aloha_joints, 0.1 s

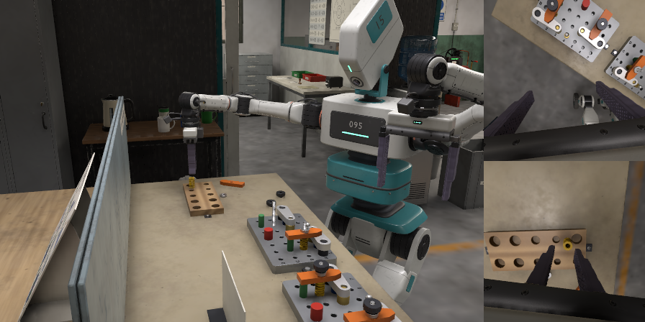R joints 98 76 -87 85 -89 101 -128, 439 -507 950, 0 1 -100, -67 -74 0, 40. L joints 134 44 -118 69 -64 106 -149, 499 359 1126, 0 0 -100, 17 -99 0, 128. Torso joints 314. Base. Camera 1407 741 1476, -67 -68 -30, -71 70 0
[2.340, 0.773, -2.051, 1.203, -1.108, 1.845, -2.609, 1.00, 1.712, 1.321, -1.523, 1.482, -1.547, 1.758, -2.240, 0.31, 0.314, 0.000, 0.000, 0.000]

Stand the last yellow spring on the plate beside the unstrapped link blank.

[2.340, 0.773, -2.051, 1.204, -1.109, 1.845, -2.609, 1.00, 1.697, 1.329, -1.529, 1.471, -1.559, 1.737, -2.262, 0.31, 0.314, 0.000, 0.000, 0.000]
